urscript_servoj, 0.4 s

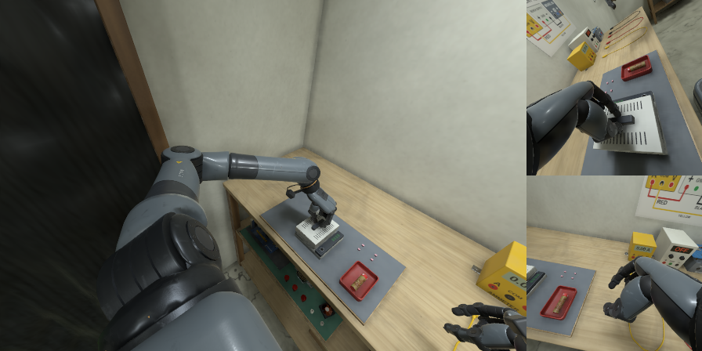R joints 70 77 -75 126 -124 49 -81, 481 -68 190, 0 47 -88, 98 -16 -9, 16, tips 17 24 123, 25 69 125, 6 44 75, -13 40 67. L joints 28 77 -40 103 104 -51 -46, 531 302 86, -2 -1 -100, -44 90 0, 1, tips 16 -34 123, 24 -58 125, 6 -45 64, -14 -43 56. Torso joints 708. Base. Camera 102 69 655, 47 62 -62, 80 -60 0
servoj([1.2257, 1.3524, -1.3165, 2.1989, -2.1717, 0.8468, -1.4176]) # right
rq_move(214) # right
set_thumb([0.017, 0.024, 0.123]) # right
set_index([0.025, 0.069, 0.125]) # right
set_middle([0.006, 0.044, 0.075]) # right
set_ring([-0.013, 0.040, 0.067]) # right
servoj([0.4872, 1.3404, -0.7058, 1.7925, 1.8211, -0.8985, -0.8070]) # left
rq_move(252) # left
set_thumb([0.016, -0.034, 0.123]) # left
set_index([0.024, -0.058, 0.125]) # left
set_middle([0.006, -0.045, 0.064]) # left
set_ring([-0.014, -0.043, 0.056]) # left
set_torso([0.708])
set_base([0.000, 0.000, 0.0000])

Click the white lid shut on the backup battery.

set_thumb([0.016, 0.024, 0.123]) # right
servoj([0.4777, 1.3216, -0.7106, 1.7732, 1.8187, -0.8896, -0.8269]) # left
rq_move(255) # left
set_thumb([0.019, -0.046, 0.120]) # left
set_index([0.023, -0.046, 0.120]) # left
set_ring([-0.013, -0.042, 0.057]) # left
set_base([0.000, 0.000, -0.0004])
